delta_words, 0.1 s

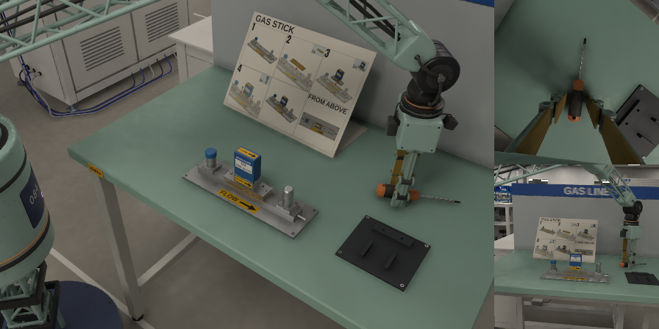R 376 787 859, 0 100 0, -15 0 -99, 55. Camera 1692, 0 63 77, 100 0 0

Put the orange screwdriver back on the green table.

R right 0 tipaway 0 open 5
